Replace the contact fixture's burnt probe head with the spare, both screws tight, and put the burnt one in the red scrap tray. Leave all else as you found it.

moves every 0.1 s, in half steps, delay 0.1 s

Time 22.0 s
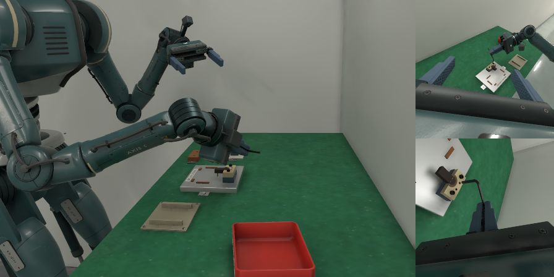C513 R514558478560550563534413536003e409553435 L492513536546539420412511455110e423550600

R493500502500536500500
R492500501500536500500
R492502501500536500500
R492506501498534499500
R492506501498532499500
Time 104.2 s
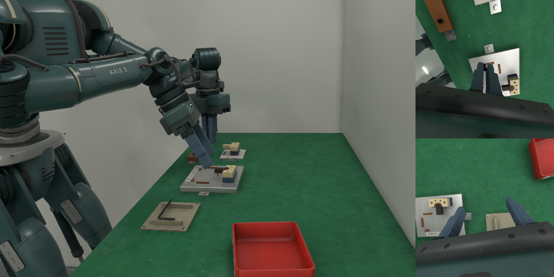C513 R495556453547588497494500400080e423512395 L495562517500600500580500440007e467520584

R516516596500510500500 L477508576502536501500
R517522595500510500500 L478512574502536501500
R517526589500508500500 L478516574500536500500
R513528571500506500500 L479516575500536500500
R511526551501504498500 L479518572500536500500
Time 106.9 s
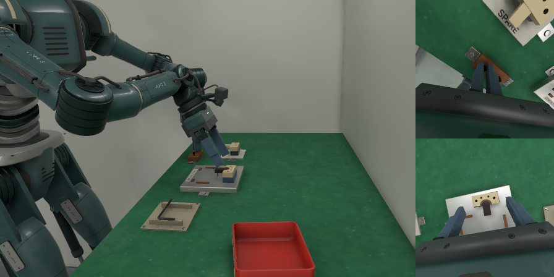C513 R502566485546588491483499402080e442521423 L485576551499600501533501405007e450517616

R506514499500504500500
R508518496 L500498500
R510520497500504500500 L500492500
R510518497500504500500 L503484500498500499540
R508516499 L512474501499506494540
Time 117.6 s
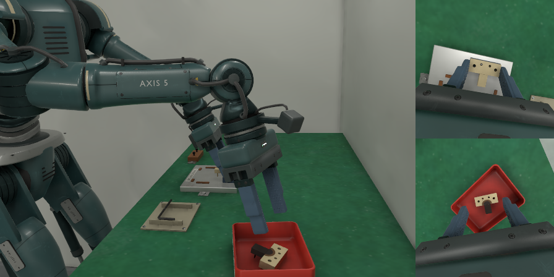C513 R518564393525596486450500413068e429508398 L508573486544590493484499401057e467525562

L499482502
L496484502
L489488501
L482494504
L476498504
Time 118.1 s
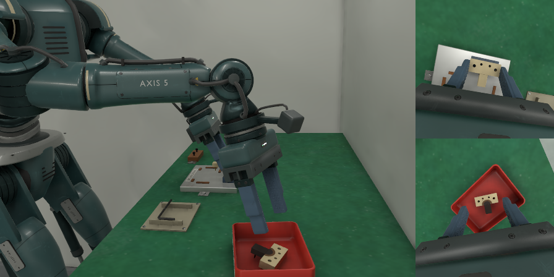C513 R518564393525596486450500413068e429508398 L506569486544590492484499401057e467524563

L476500504
L478500503
L480500502499500502500
L486500502
L492500501
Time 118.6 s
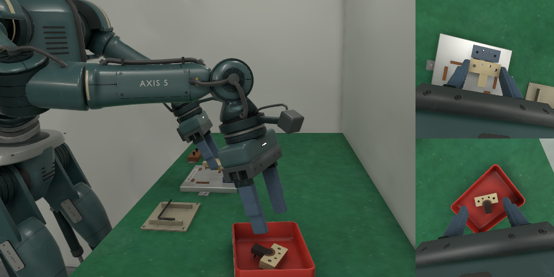C513 R518564393525596486450500413068e429508398 L500569487543590492484499401057e466526565

L494500501
hold
hold
hold
L506502499
L511502499
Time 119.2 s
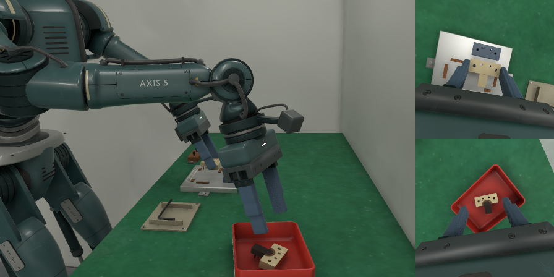C513 R518564393525596486450500413068e429508398 L499569487543590492484499401057e466526565

L518502496501500498500
L524502496
L526502495
L528502494500500497500
L524506496
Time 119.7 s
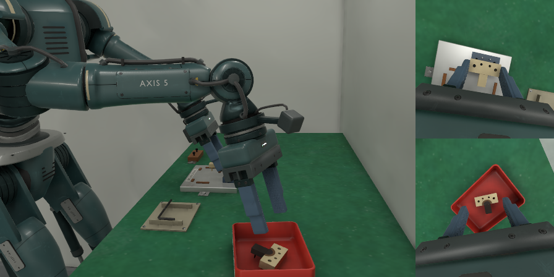C513 R518564393525596486450500413068e429508398 L506570486544589493484499401057e467525563

L514508498
L506506499
L503504500
L500504500
L500506500
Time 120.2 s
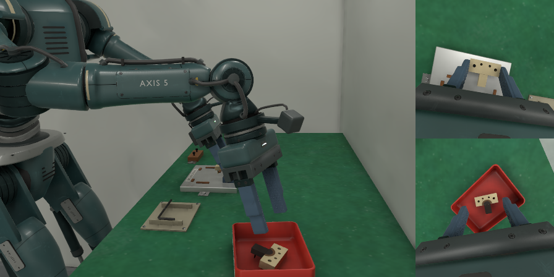C513 R518564393525596486450500413068e429508398 L508572486545589492484499401057e467525563

hold
L499502502
hold
L500502500
hold
L501504498
hold
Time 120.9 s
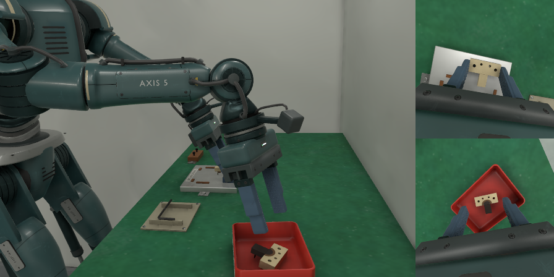C513 R518564393525596486450500413068e429508398 L508572486545589492484499401057e467525563

L500502500
L502504501
L502506501
L502506501
hold
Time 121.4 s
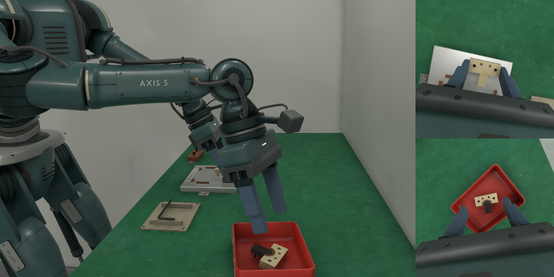C513 R518564393525596486450500413068e429508398 L508573486545589492484499401057e467525563

L500506500
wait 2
L502502501
L502500501
L502492501
L500486500
L499482502
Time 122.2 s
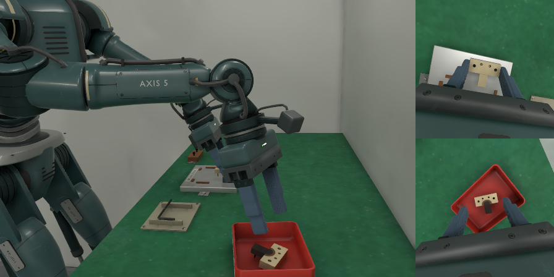C513 R518564393525596486450500413068e429508398 L508572486544589492484499401057e467525563

L496484502
L489488501
L482494501
L476498502
L476500504499500502500
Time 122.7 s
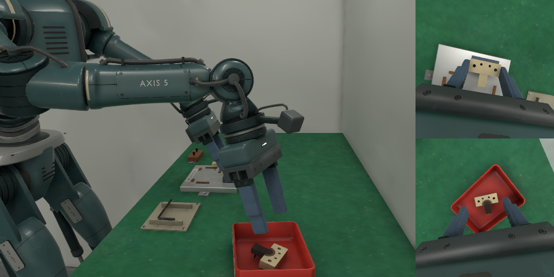C513 R518564393525596486450500413068e429508398 L505569487545589492484499401057e467525564

L476500504
L479500504
L483500502
L492500501
L497500500
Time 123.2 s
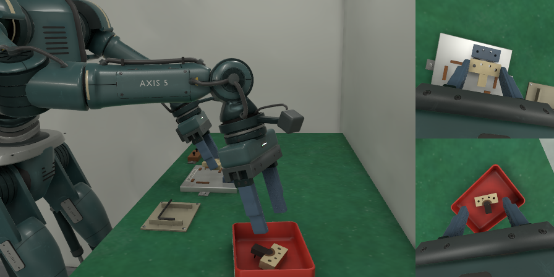C513 R518564393525596486450500413068e429508398 L500569487544589492484499401057e466526565

hold
hold
L503500500
L508502499
L518502496
L524502496
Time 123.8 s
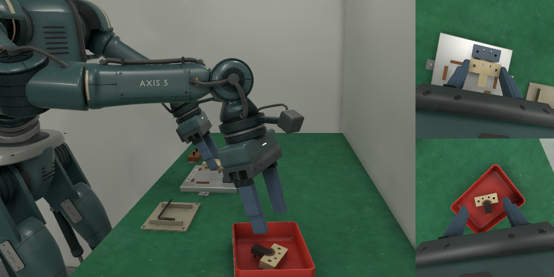C513 R518564393525596486450500413068e429508398 L501570487544589492484499401057e466526565

L526502495
L528504494
L521506496
L512506497
L507504498
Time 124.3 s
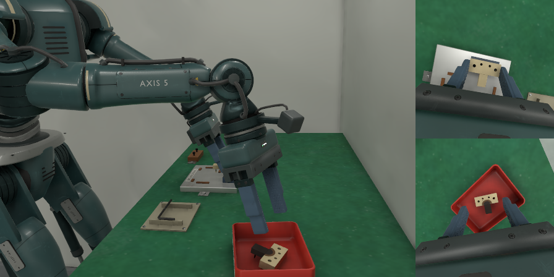C513 R518564393525596486450500413068e429508398 L507571486544589492484499401057e467525563

L503504500
L502506501
hold
L499504502
hold
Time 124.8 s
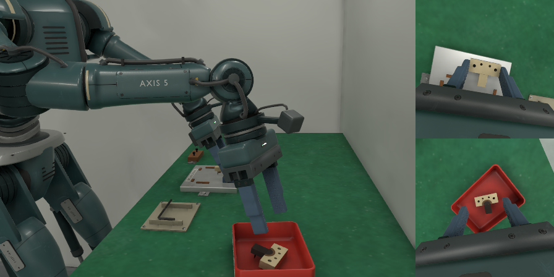C513 R518564393525596486450500413068e429508398 L508572486544589492484499401057e467525563

L497502500502500501500
hold
L498502499
L498502499500500500500
L498504499
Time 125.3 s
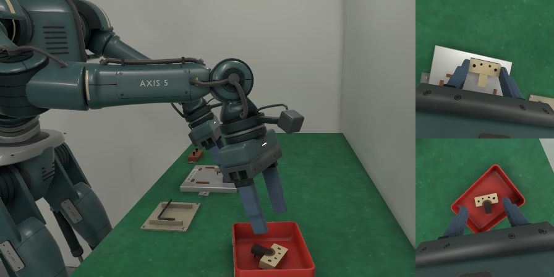C513 R518564393525596486450500413068e429508398 L507572486544589493484499401057e467525563

hold
L500504500
L500506500
L500506500
L500504500
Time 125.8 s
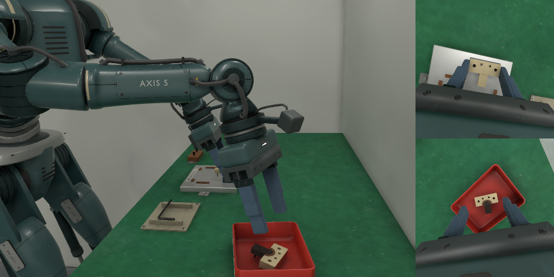C513 R518564393525596486450500413068e429508398 L507573486544589492484499401057e467525562

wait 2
L500502500
L500500500
L499492502
L499486502
L499482502
L494482501
L490488503
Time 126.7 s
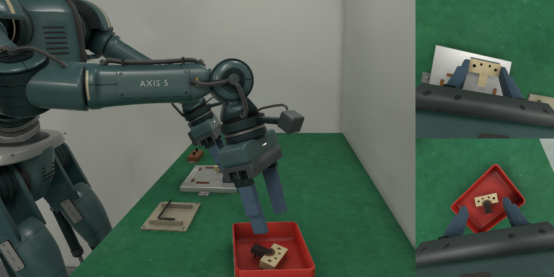C513 R518564393525596486450500413068e429508398 L507571486544590492484499401057e467525563

L485494503
L478498503
L476498504
L478500503
L479500504
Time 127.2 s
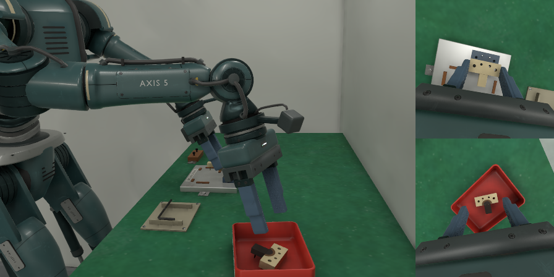C513 R518564393525596486450500413068e429508398 L503569487544589492484499401057e467525564

L485500503
L492500501
hold
hold
hold
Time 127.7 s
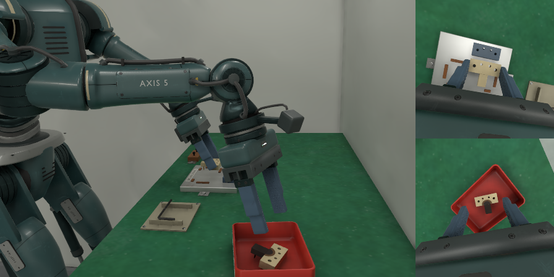C513 R518564393525596486450500413068e429508398 L499569487544589492484499401057e466526565

L503500500
L508502499
L517502498
L524502496
L528502494
L528504494
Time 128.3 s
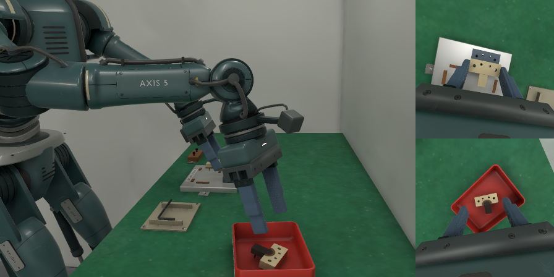C513 R518564393525596486450500413068e429508398 L503570487544590493484499401057e467525564

L522506494
L514506498
L507504501
L503504500
L502506501
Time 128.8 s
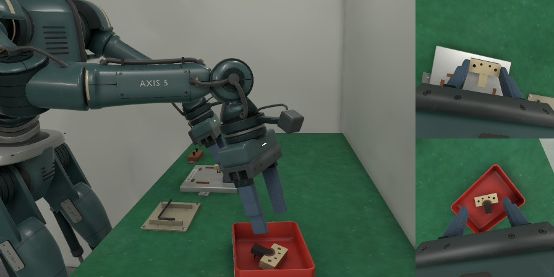C513 R518564393525596486450500413068e429508398 L508571486544589492484499401057e467525563

L500506500
hold
L499502502
L497502500
hold
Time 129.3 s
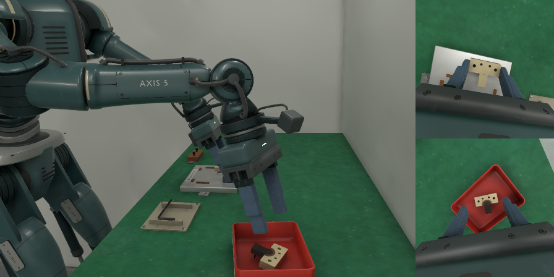C513 R518564393525596486450500413068e429508398 L507572486544589492484499401057e467525563

L498502499
L500502497500500500500
L501502498
L500502500
L500504500
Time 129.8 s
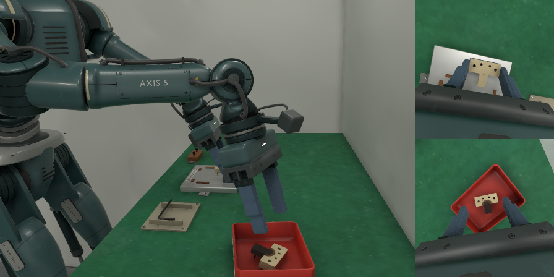C513 R518564393525596486450500413068e429508398 L508573486544589492484499401057e467525562

L500506500
L500506500
L499506502
hold
hold
L499502502
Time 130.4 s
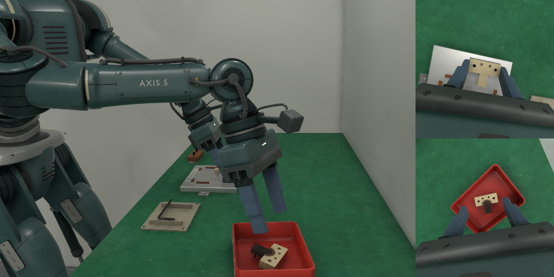C513 R518564393525596486450500413068e429508398 L507573486545589492484499401057e467525562

L499500502
L500494500
L500486500
L499480502
L496482502
L490488503
L483494502
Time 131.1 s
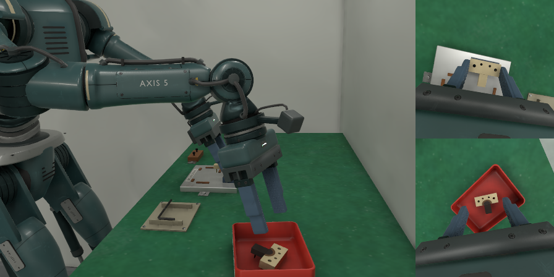C513 R518564393525596486450500413068e429508398 L507570486544589492484499401057e467524563

L478498503
L476500504
L476500504
L479500504
L485500503
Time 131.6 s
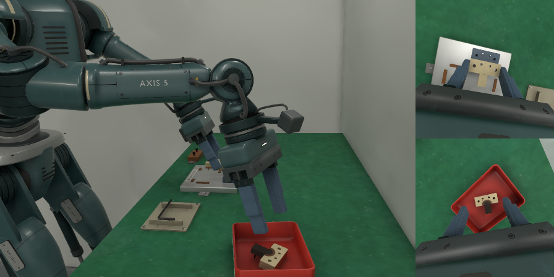C513 R518564393525596486450500413068e429508398 L501569487544589492484499401057e466526565

L492500501
hold
L498500499
hold
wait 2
L504502501
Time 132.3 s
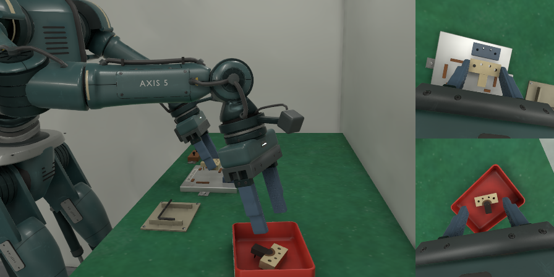C513 R518564393525596486450500413068e429508398 L499569487544589492484499401057e466526565

L510502500
L517502498
L524502496
L528502494
L529504495
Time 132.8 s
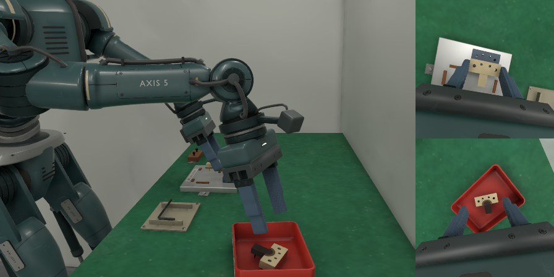C513 R518564393525596486450500413068e429508398 L503570487544589492484499401057e467525564

L521504496
L514506498
L507506498
L503504500
L500504500
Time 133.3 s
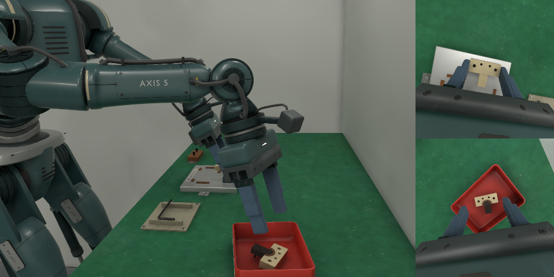C513 R518564393525596486450500413068e429508398 L508571486544589492484499401057e467525563

L499504502
L499506502
L500506500
L500508500
L500510500
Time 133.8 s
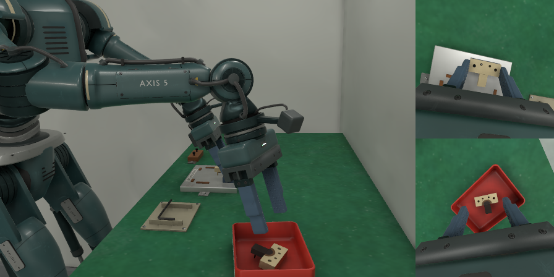C513 R518564393525596486450500413068e429508398 L508573486544589492484499401057e467525563

L500508500
hold
hold
R492496507503504500460e490494490 L500506500500500500511
R485490516505510497460
R473480527508518493460
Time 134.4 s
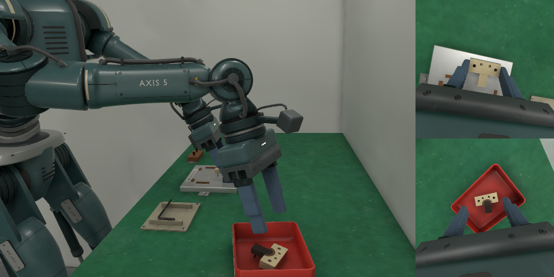C513 R517564393525596486449501414068e428508397 L508573486545589493484500401060e467526562

R462474539511524493460 L500502503
R454472546515528491468 L496494502
R449474549516530490500 L493488502500500500460
R451480550515532491500 L489478511500498503460
R451486550515532491500 L483470525499494507460
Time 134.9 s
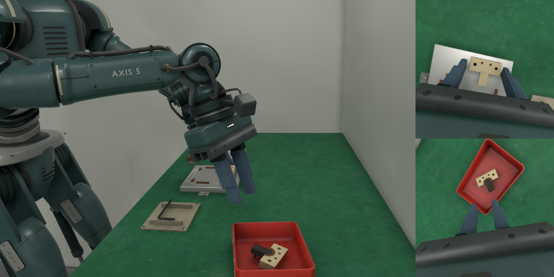C513 R506557404530595490432514428023e417508389 L507573486545589493484500401063e467526563

R451492550515530491500 L476468557500486513490e506490545
R451494550515530491500 L466470585500480520490e502492565
R451498550515532491500 L461476599499476524490
R452502549515532491500 L459486605499472527490
R452502549514532488500 L457494606501472528500
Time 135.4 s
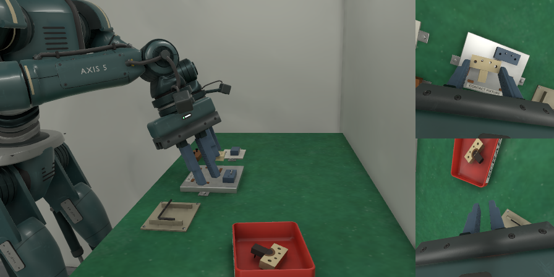C513 R493555417536593493416529453018e407510385 L499565503533594496498497400057e467524577

R452506549514532488500 L459500608501474528500
R449512549515532491500 L457510606501474528500
R449516549515532491500 L457520604499474527500
R451524550515530491500 L463526590500476523500
R452528549515530491500 L472526572501480518500
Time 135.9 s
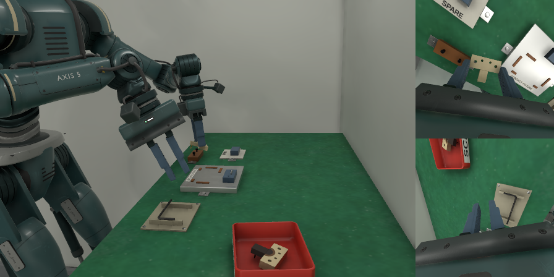C513 R479557430543590493411542484018e399513384 L487566531509600501523499403057e458525599

R454530546515530491500 L484522540500490513500
R457530542513528493500 L492520519501496506500
R468524531509520495500 L498514506
R481514518505512497500 L500508500
R491506508502506497500
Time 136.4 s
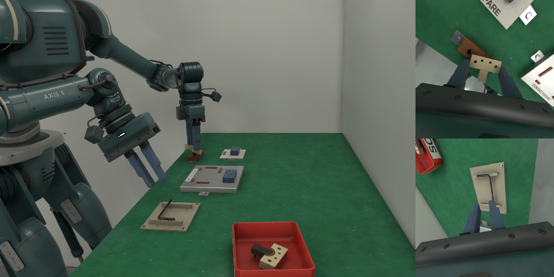C513 R467564442548587492414549512018e395520386 L483571541499600501532501405057e452525608

L498506499
R500502500
R500500500
hold
hold
L497504500
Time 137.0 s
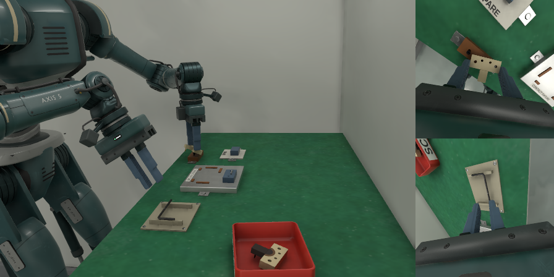C513 R466565443549587491415550515018e395521387 L483571541500600501532501405057e452525608

L497500500
L498494499
L501486498
L502474494
L504466485500504497500
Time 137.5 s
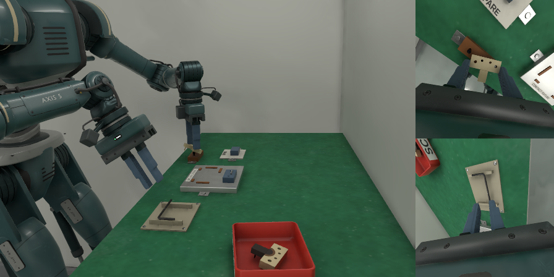C513 R466565443549587491415550515018e395521387 L483569541499600501532501405057e453524607

L513462454500512490500
L522462420502518481500
L526470401503524477500e552490421
L527480397501526476500e553476419
L527488394500526474500
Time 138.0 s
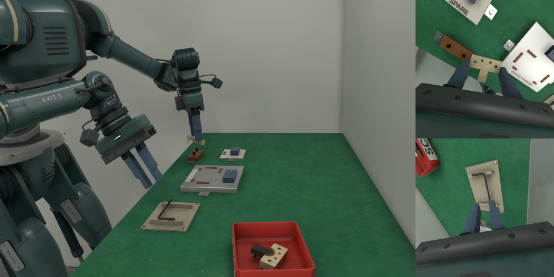C513 R466565443549587491415550515018e395521387 L487561526511599502520500402057e462523595

L527496391500526474500
L527508391501526476500
L524518397501524476500
L519524414499522479500
L516526431500518484500
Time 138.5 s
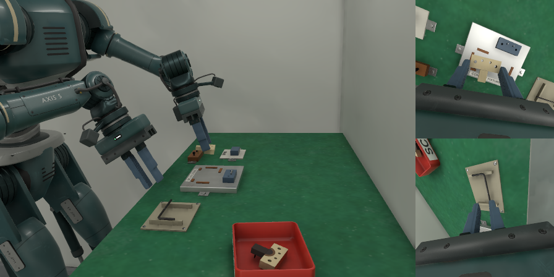C513 R466565443549587491415550515018e395521387 L495562498533594499496500400057e470520571

L511524460500510490500
L505520484
L500514497498502499500
L500508500
hold
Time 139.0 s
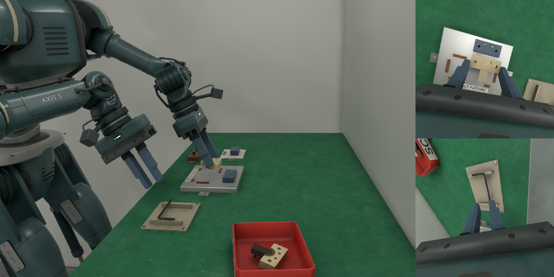C513 R466565443549587491415550515018e395521387 L497567488541591495487501401057e469522564

hold
hold
L503500500
L508502499
L517502498
L522500497501500498500
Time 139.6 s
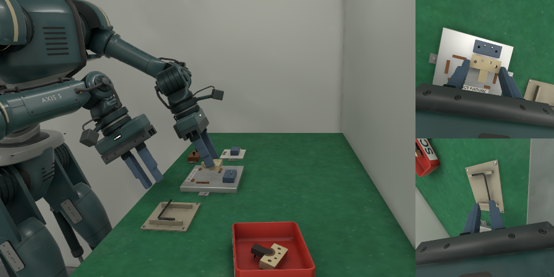C513 R466565443549587491415550515018e395521387 L498568488540591495487501401057e469522564

L526500495
L528502494501500498500
L524504496501500498500
L517506498
L507506501
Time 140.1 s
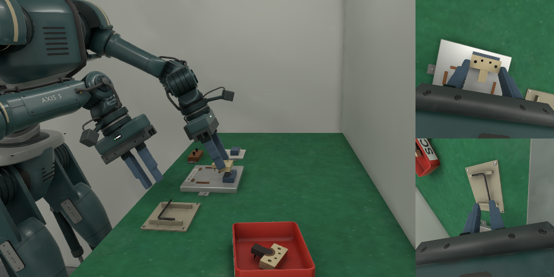C513 R466565443549587491415550515018e395521387 L505569487541591496487502401057e470520561

L502504501
L500504500
L500504500
L500506500
L500508500
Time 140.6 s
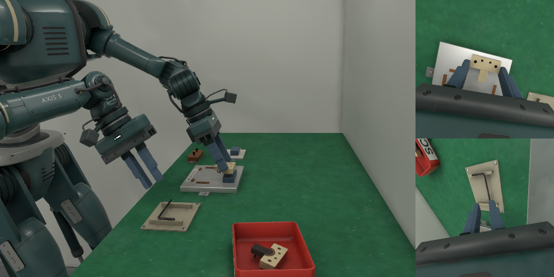C513 R466565443549587491415550515018e395521387 L506570487541591496487502401057e469521561

L500508500
L500508500501498498500
L500506500
L499504502
hold
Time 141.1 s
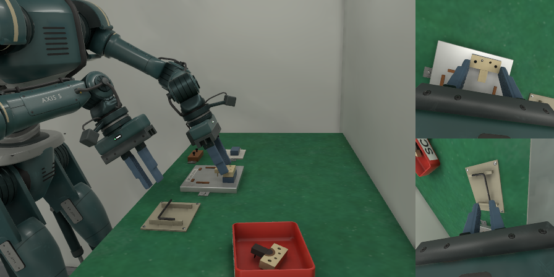C513 R466565443549587491415550515018e395521387 L506572486542591497488502401057e469521561

hold
L500502500500500500515
hold
hold
L500500500
hold
